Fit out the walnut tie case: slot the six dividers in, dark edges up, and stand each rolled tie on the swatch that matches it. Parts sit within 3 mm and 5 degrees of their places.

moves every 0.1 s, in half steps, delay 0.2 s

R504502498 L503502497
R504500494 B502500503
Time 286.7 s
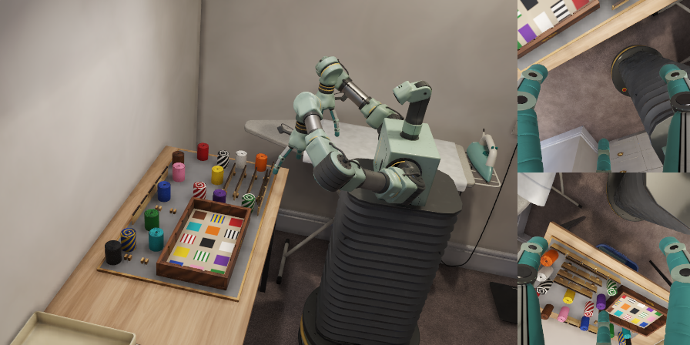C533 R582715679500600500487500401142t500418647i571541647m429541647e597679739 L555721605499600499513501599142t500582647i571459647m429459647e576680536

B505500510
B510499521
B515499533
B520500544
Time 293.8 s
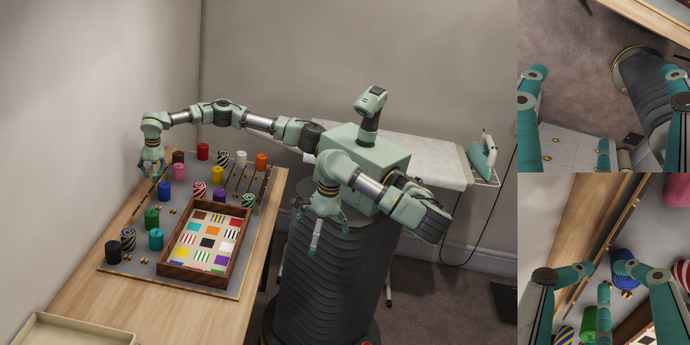C533 R422775653500600500598500479029t500477647i519511646m481511647e486712682 L566721519500600499433501574142t500582647i571459647m429459647e627680490

hold
R504498500
R504502498
R504510498
R503522497
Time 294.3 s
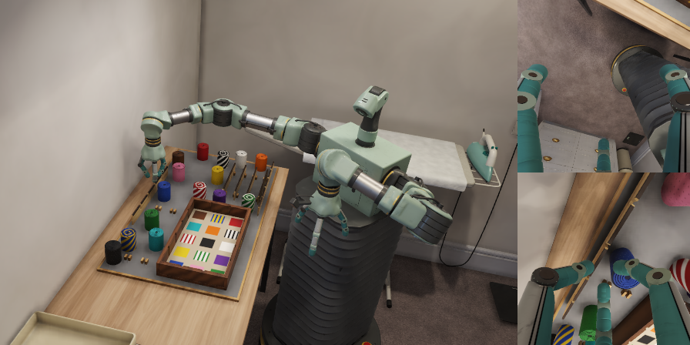C533 R422774652500600500598500479029t500477647i519511646m481511647e486712683 L566721519500600499433501574142t500582647i571459647m429459647e627680490

R502534495500498500500
R502542495
R502548495
R503548497
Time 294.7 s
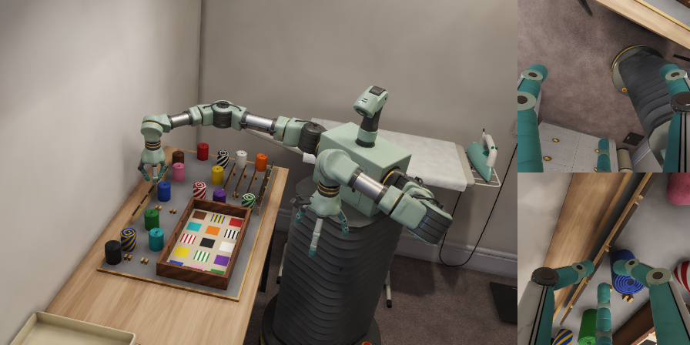C533 R422779652500600500598500480029t500477647i519511646m481511647e486713682 L566721519500600499433501574142t500582647i571459647m429459647e627680490

R504546498
R503536501
R503524501
hold
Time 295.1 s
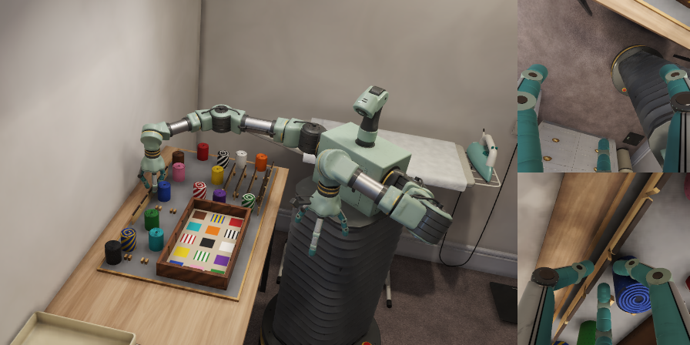C533 R422788651500600500598500480029t500477647i519511646m481511647e486717680 L566721519500600499433501574142t500582647i571459647m429459647e627680490

R504502500
hold
hold
hold
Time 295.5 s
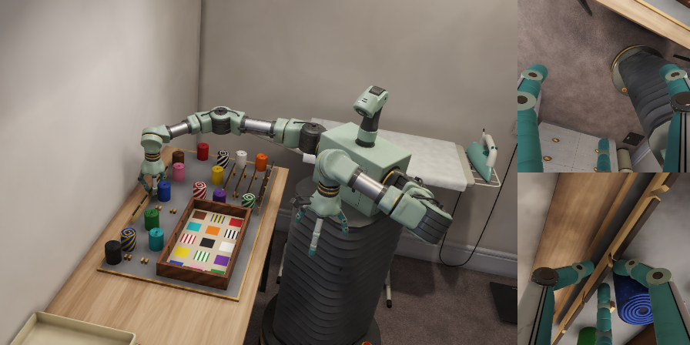C533 R422790651500600500598500480029t500477647i519511646m481511647e486719680 L566721519500600499433501574142t500582647i571459647m429459647e627680490

Rt500505500i496498500m504498500
hold
R503496501500498500500t500505500i496498500m504497500
Rt500505500i496497500m504497500
Rt500505500i496497500m504497500
